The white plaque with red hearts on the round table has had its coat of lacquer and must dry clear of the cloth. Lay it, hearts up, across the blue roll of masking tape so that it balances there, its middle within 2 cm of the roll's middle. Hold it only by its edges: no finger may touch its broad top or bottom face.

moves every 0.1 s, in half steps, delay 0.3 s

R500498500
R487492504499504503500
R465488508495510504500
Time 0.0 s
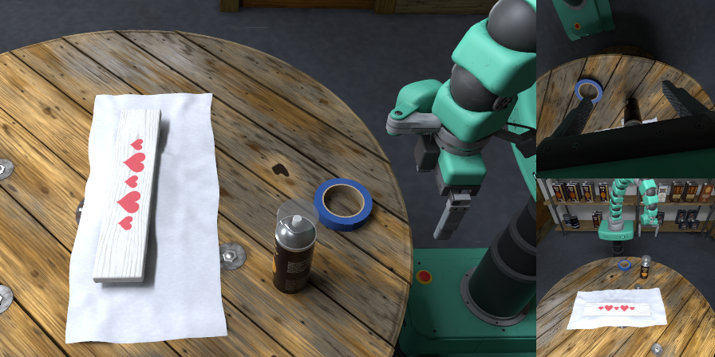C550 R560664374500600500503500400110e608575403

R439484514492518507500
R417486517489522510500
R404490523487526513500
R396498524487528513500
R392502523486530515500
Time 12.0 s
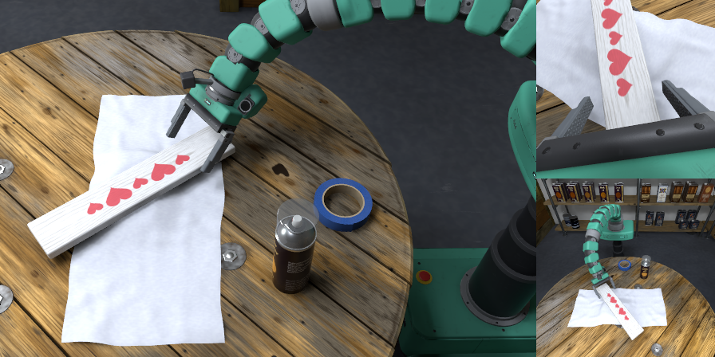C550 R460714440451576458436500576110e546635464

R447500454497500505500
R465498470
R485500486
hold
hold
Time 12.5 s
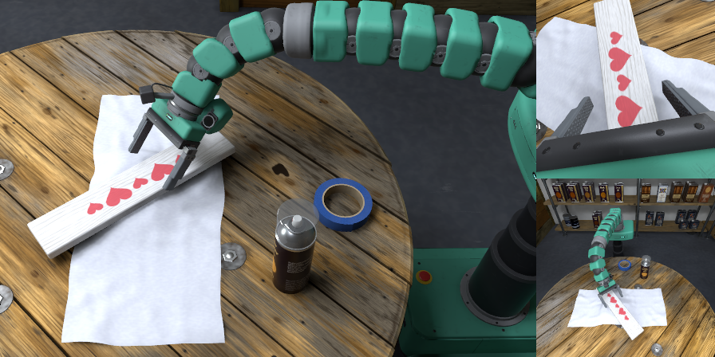C550 R444713426451576457435501576110e537648452

hold
R492510494
R481524487
R480530485
R485516488499500503500
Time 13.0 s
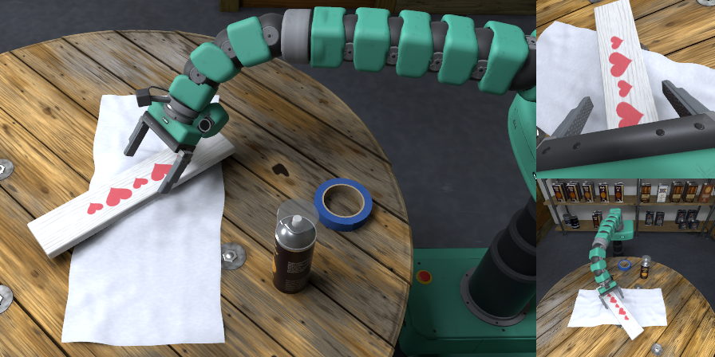C550 R443713425449575457435500576110e536651451

R494508496
hold
hold
hold
R502498499500500500460
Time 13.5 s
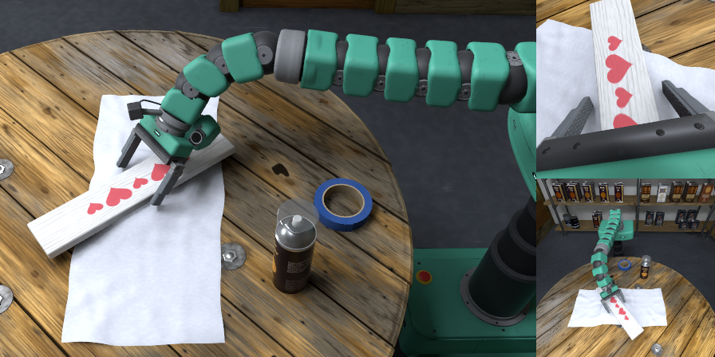C550 R439718422449574457435500576110e533663450

R502498499500500500460
R502496499500500500460
R502496499500500500460
R500496500501500502490
R500496500501500502490
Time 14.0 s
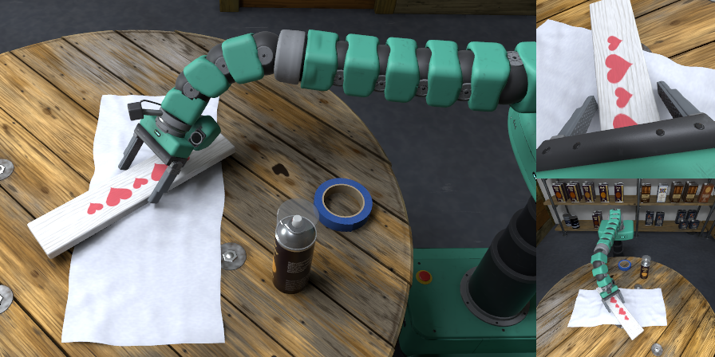C550 R439718422449574456435500576083e533663450

R503494501500500500490
R503482501
R505466503
R515450514
R528440528
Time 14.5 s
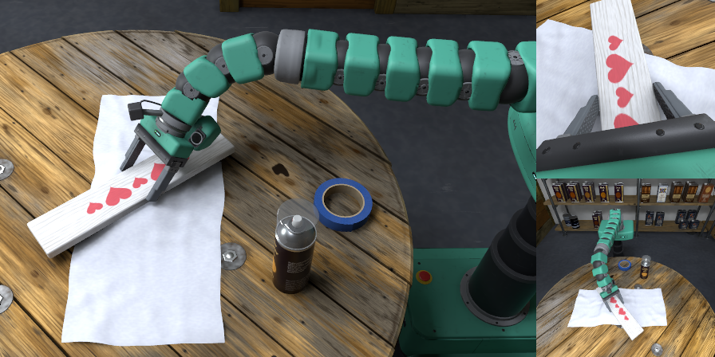C550 R439718422449574456435500576084e533663450

R552448548500494500500
R566460560501484497500
R580472570501474497500
R585480566499466498500
R589486565499462498500
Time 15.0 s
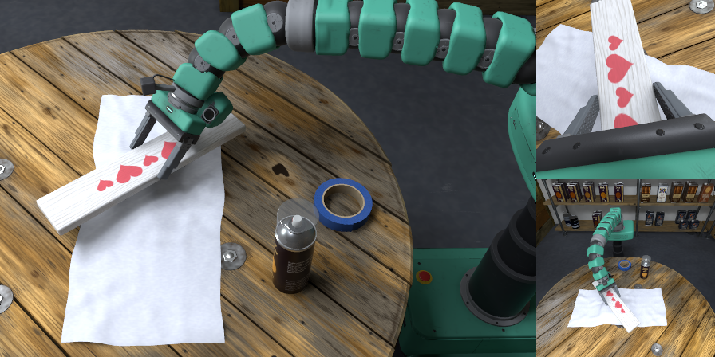C550 R447707429449573455433499575084e538645454

R592492562499460498500
R596494561500460500500
R603494556500460500500
R604498547499460498500
R609498542499460498500
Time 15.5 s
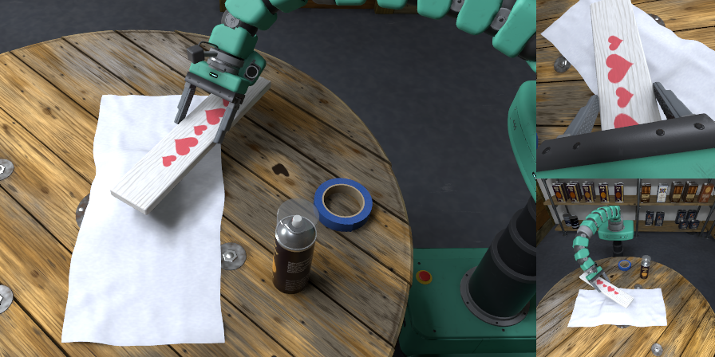C550 R470704446466574442413500550084e547633473

R610500533499460498500
R616500527499458498500
R616504514501458497500
R619502503500460500500
R616500487499460498500
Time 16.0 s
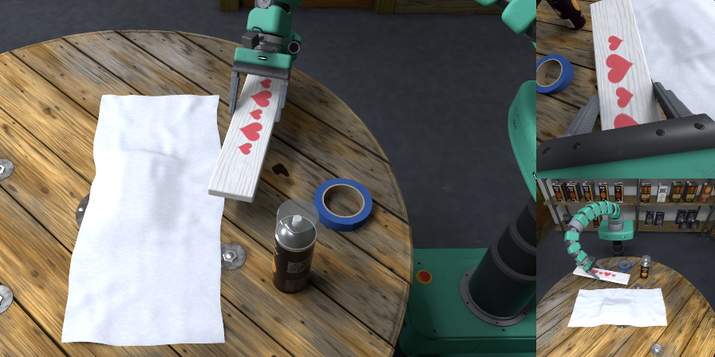C550 R498705457489574434401499516084e556627488

R614502477499458498500
R602500466501460497500
R590500461501464497500
R571500461499470498500
R553498468499478498500
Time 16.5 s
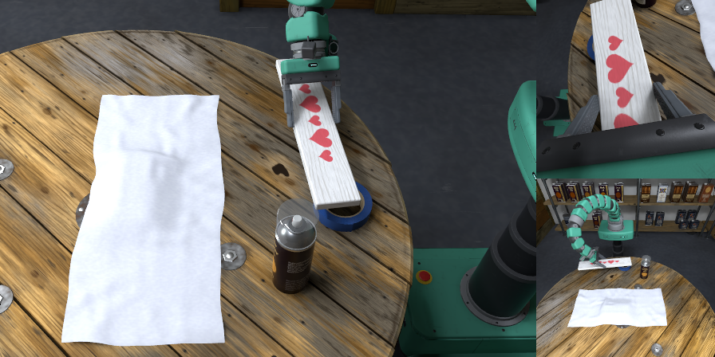C550 R528706454513574434402499479084e565619492

R532498481499486498500
hold
hold
hold
hold
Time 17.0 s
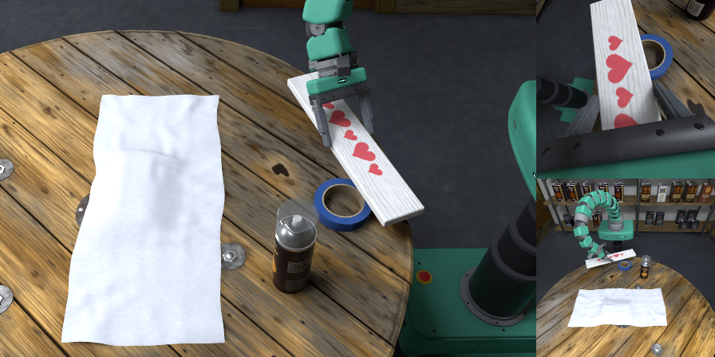C550 R542707445527574439409500460084e567615486

hold
R498496482
R497498461
R497500446
R496500442
R496502436
R497504434500500500500
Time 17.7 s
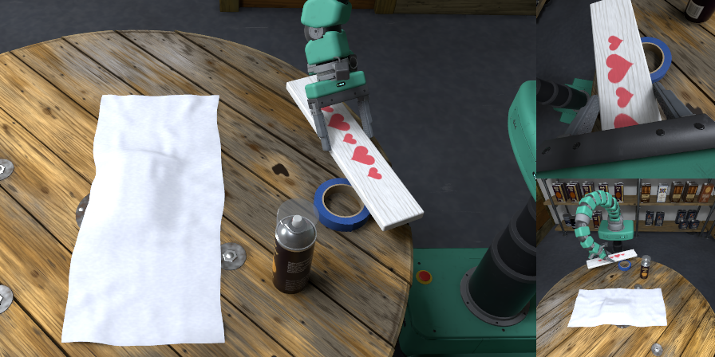C550 R542707441527574439408500460084e566615483

R496508436
R496512442
R496518455
R500524468
R501524483
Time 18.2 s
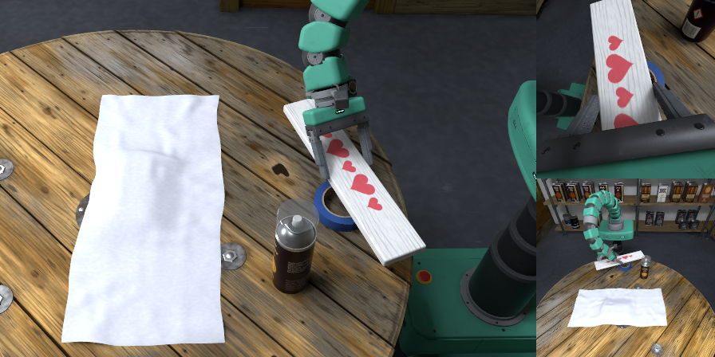C550 R540709425527575439408500460084e563616471

R501522491
R499516498
R500510500
hold
R501502502
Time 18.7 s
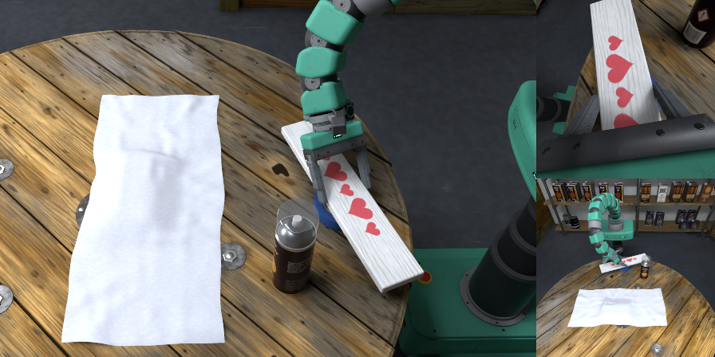C550 R539716417527574439409500460084e560621466

hold
hold
R500504500500500500526
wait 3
R503498501
hold
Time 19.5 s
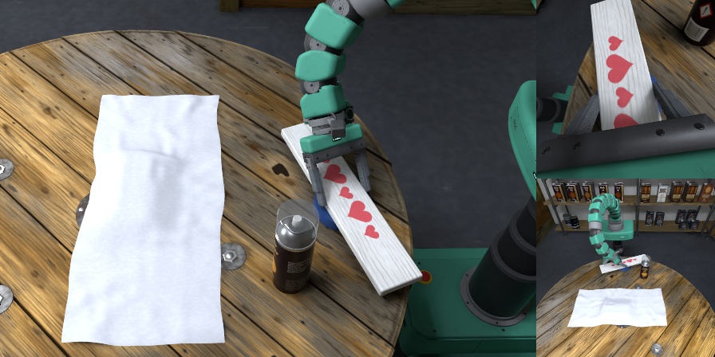C550 R539718417527574439408500460085e559622466

R501486504
R497468509
R494446519
R489428525
R490420527
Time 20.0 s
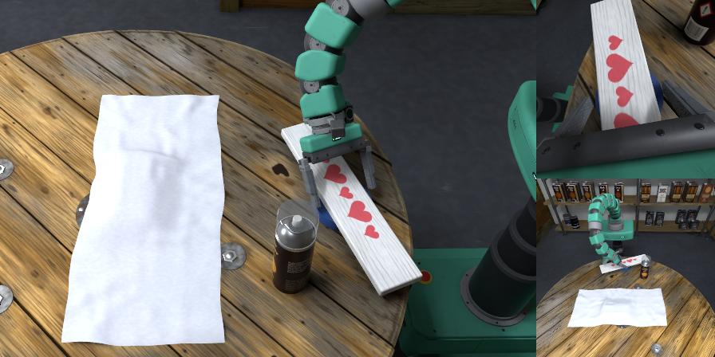C550 R539717417527574439408500460110e559622466

R489424525500500500500
R494444519
R498472507
hold
R500498500
